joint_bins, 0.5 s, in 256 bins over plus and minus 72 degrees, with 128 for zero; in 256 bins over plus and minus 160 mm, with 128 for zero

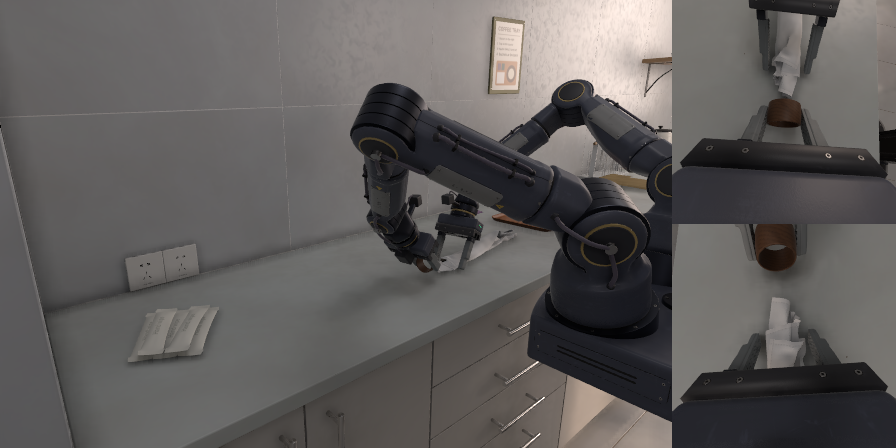R joints 6 57 23 92 -15 38 -78, 484 -1 17, -8 49 -87, 99 16 -1, 66. L joints 39 49 38 107 -6 29 -89, 467 108 45, 12 -70 -71, -99 -16 0, 45. Torso joints 494. Base. Camera -206 880 430, 77 -58 -27, -60 -80 -3

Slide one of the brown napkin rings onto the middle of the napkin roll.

128 128 128 129 128 127 128 29 129 129 129 128 128 129 127 81 128 128 128 128
